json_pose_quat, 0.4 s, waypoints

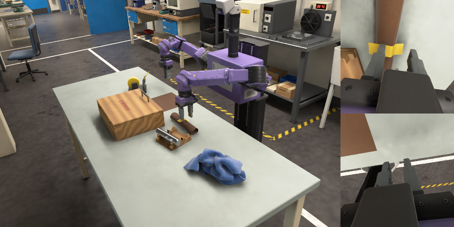R 364 -288 972, 0 1 -100, 4 -100 -1, 24. L 496 171 926, 0 0 -100, -100 -3 0, 43. Base. Camera 1118 1264 1644, -38 -79 -48, -88 47 -8
{"right": {"position": [0.364, -0.288, 0.972], "rotation": [0.004, -1.000, -0.019, 0.000], "gripper": 0.024}, "left": {"position": [0.496, 0.171, 0.926], "rotation": [0.002, -0.719, 0.695, 0.000], "gripper": 0.043}, "base": [0.000, 0.000, 0.000]}

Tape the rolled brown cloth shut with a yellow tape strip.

{"right": {"position": [0.365, -0.287, 0.972]}, "left": {"position": [0.510, 0.171, 0.923], "rotation": [0.001, -0.719, 0.695, 0.002]}}
